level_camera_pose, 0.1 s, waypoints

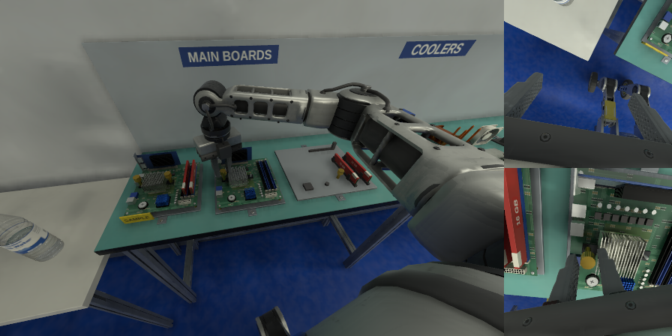R -86 341 361, 0 100 0, 86 0 51, 25. L -447 173 120, 0 100 0, 92 0 39, 110. Base. Camera 407, 0 68 74, 100 0 0
R479585340500600500586500551025 L388543280500600500592500539110 B500500500

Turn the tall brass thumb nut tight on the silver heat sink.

R478585340500600500570500572026
